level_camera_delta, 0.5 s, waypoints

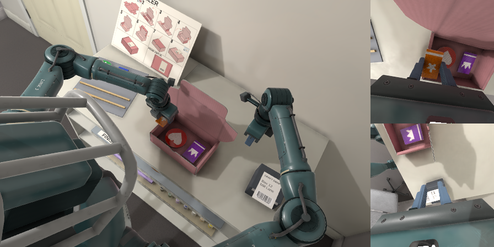R 285 730 405, -1 100 -1, 62 1 79, 28. L 1 851 549, 14 98 17, 79 -1 -61, 39. Base. Camera 968, 8 85 52, 100 -9 0

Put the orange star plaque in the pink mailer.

R500501500 L553563464500501500494
